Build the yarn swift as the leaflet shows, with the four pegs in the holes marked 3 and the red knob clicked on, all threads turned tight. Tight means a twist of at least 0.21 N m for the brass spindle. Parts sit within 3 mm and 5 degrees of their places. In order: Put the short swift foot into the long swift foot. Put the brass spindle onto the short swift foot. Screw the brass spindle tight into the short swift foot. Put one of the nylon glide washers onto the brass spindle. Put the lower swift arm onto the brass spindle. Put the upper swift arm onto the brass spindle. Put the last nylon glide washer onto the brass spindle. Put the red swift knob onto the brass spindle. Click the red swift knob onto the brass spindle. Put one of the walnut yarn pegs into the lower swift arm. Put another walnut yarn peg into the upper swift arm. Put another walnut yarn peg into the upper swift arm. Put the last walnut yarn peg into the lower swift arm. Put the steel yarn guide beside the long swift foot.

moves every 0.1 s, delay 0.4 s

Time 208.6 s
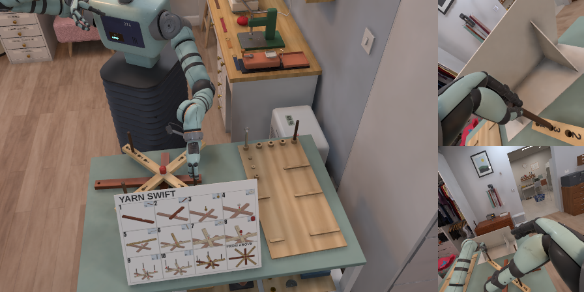C546 R390671575585542469468496405081t513490603i518589604m503590605e289673622 L476751466503599485486516598001t513470604i520460605m505452606e482740564

L499502502t498492497m500508495
L499502501
L499501501
L499500502i499500500m500507496
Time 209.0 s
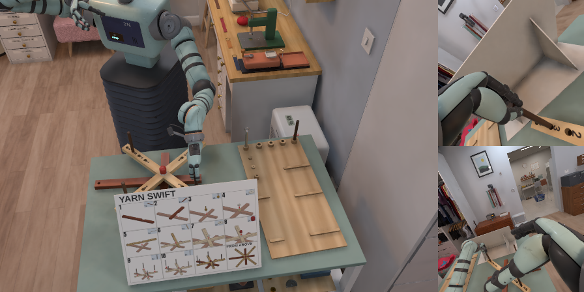C546 R390671575585542469468496405081t513490603i518589604m503590605e289673622 L477753466503599485487516598001t513470604i520460605m505452606e482740564

hold
hold
hold
Lt498494498i500501500m500507497
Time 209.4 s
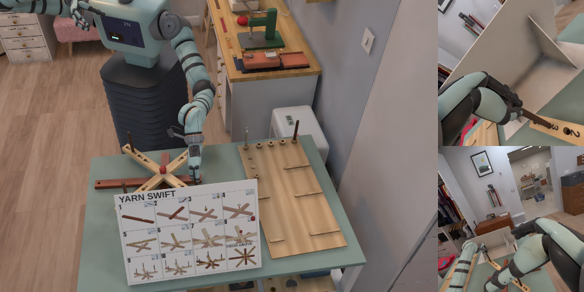C546 R389671575585542469468496405081t513490603i518589604m503590605e289673622 L476755466503599485487516598001t513470604i520460605m505452605e482741564

Lt498495498m500506498
hold
hold
L499500502
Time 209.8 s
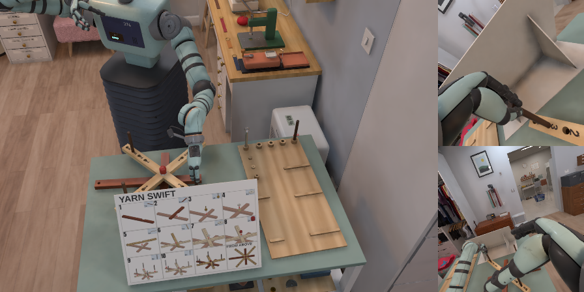C546 R390671575585542469468496405081t513490603i518589604m503590605e289673622 L476755467503599485487516598002t513470604i519459605m505452605e482741565

L499503502500501499500
L499503502
L499501502t499495499m500505498
L499499502499500500500t500498500m500502499
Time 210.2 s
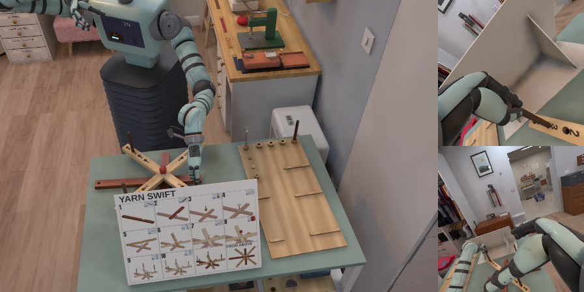C546 R390671575585542469468496405081t513490603i518589604m503590605e289673622 L476755467503599485487516598002t512470604i520460605m505452606e482741565

Lt500501500i500499500m500499500
Lt500501500
Lt500502500i500497501m500498500
Lt500503500i500496501m500498500
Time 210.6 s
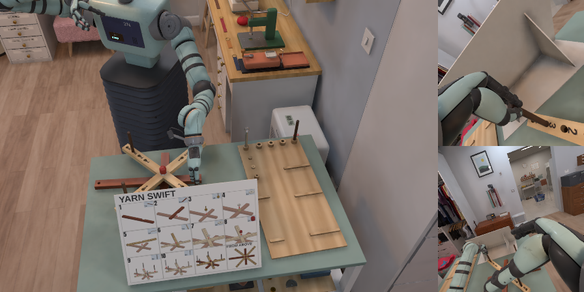C546 R390671575585542469468496405081t513490603i518589604m503590605e289673622 L476757467504599485488516598002t512471604i520460605m505452606e482742565

Lt500506500i500491501m500494500
Lt501509500i500486500m500492499
Lt501506500i500486500
Lt501502500
